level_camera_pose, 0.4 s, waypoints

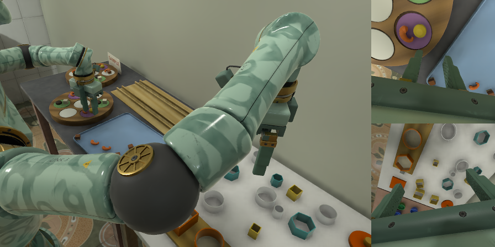R 158 339 392, 0 100 0, 13 1 99, 110. L -332 564 833, 0 100 0, 89 0 -45, 37. Base. Camera 634, 3 59 81, 100 -5 0
R539585348500600500513501599110 L417641458500600500589500455037 B500500500

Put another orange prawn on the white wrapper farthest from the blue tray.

R539585348500600500513500599110 L431641435500600500600500504037
